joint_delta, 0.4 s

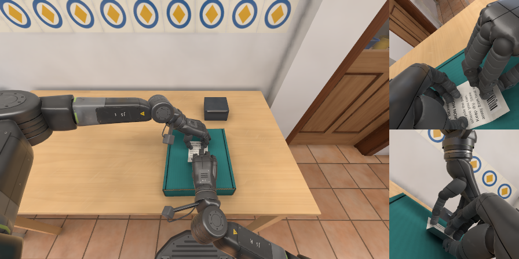R joints 7 16 -63 126 -63 -71 63, 380 -12 88, 73 2 -68, 68 3 73, 3, tips 16 36 125, 22 54 126, 4 54 125, -12 50 121, -27 52 109. L joints 91 29 -104 98 -79 38 157, 442 -9 82, 0 -3 -100, -13 99 -3, 30, tips 15 -24 124, 21 -69 125, 4 -70 126, -13 -70 122, -27 -72 109. Torso joints 285. Base. Head 0 46. Camera 95 0 573, 66 0 -75, 0 -100 0

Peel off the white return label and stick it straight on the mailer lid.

R500500500501500500500525t499485499i499511499m500511500r500515501l500515500 L498501500500499498499501t500500501i500499501m500500500r500500500l500500500 B500500500
